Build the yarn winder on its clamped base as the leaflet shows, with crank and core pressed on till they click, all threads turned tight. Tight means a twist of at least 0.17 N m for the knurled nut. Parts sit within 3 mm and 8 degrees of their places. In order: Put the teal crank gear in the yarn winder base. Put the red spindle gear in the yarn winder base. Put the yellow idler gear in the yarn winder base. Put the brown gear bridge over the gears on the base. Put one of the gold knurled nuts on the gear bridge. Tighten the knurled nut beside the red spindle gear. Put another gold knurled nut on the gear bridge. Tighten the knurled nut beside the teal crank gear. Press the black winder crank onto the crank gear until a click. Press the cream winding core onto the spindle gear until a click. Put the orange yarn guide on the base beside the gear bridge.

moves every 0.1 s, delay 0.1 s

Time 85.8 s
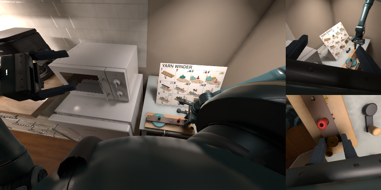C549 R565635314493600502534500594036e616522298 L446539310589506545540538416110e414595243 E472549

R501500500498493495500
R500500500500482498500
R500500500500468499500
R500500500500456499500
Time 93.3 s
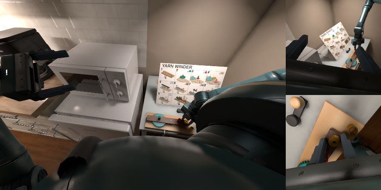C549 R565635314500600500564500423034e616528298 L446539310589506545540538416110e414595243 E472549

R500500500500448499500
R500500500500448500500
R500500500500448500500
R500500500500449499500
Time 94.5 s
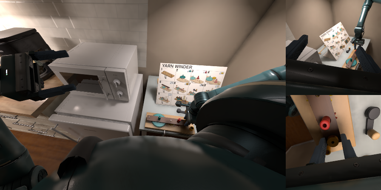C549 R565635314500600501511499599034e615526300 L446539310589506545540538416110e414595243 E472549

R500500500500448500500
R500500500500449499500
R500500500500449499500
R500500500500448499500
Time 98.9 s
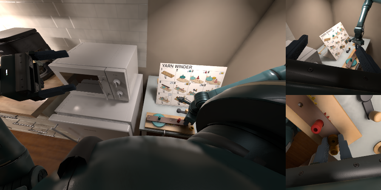C549 R565635314500600499566500575023e615526300 L446539310589506545540538416110e414595244 E472549

R499502503501553501500
R500502503502552500500
R500502503501552500500
R500502503501552500500
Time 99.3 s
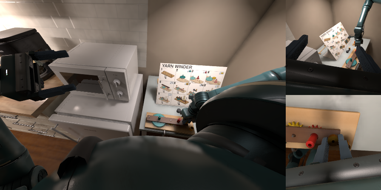C549 R565635314501600499600499506023e616527300 L446539310589506545540538416110e414595244 E472549

R500502503501553500500
R500502503501552500500
R500502503501552500500
R500502502501553500500
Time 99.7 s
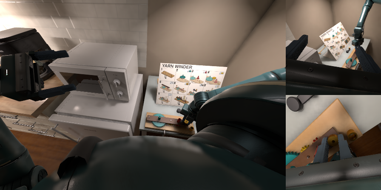C549 R565635314501600499576499435023e616528299 L446539310589506545540538416110e414595244 E472549

R501502502501551500500
R501502502501542500500
R501502502501530500500
R501502502501516500500
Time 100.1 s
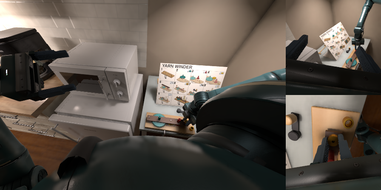C549 R565635314500600499515499401023e617528299 L446539310589506545540538416110e414595244 E472549

hold
R501502502501501500500
hold
hold
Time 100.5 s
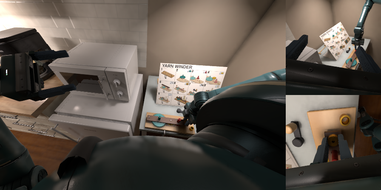C549 R565636314500600499500499400023e617528298 L446539310589506545540538416110e414595244 E472549

R500500500500500500500
hold
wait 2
R501501501500489500511
R501501502501476500500
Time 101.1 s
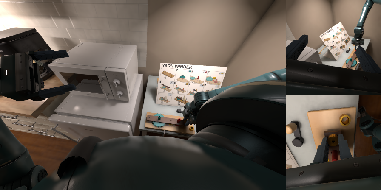C549 R565635314500600499500499400023e617528298 L446539310589506545540538416110e414595243 E472549

R500501501500463500500
R499500500500454499500
R500500500500449499500
R500500500500448500500
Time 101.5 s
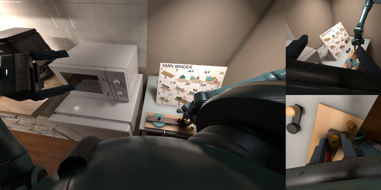C549 R565636314501600500549499413034e616528299 L446539310589506545540538416110e414595243 E472549

R500500500500448500500
R500500500500449499500
R500500500500448499500
R500500499499448500500
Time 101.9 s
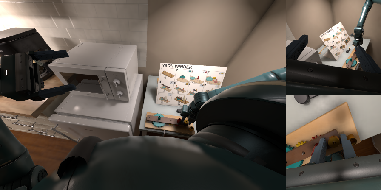C549 R565636314501600500596499471034e616528299 L446539310589506545540538416110e414595243 E472549

R500500500499448500500
R500500500500448499500
R500500500500448499500
R500500500500448500500
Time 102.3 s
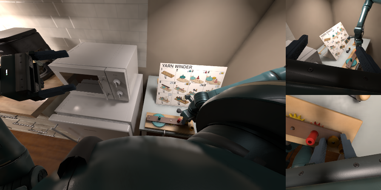C549 R565636314501600500588499547034e616527300 L446539310589506545540538416110e414595243 E472549

R500500500500449500500
R500500501500449500500
R500500500500448499500
R500500500500448499500
